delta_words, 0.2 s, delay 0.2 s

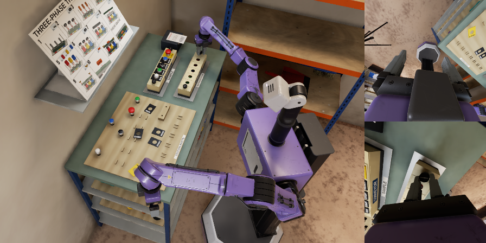R 145 1301 1469, -7 100 2, 95 6 30, 24. L -75 1077 443, 0 100 0, -18 0 98, 94. Base. Camera 1397, 2 81 59, 100 -3 0

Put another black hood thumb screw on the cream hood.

R left 1 down 3 away 1 tipaway 0 close 11 L left 1 away 1 tipaway 0 B500500500
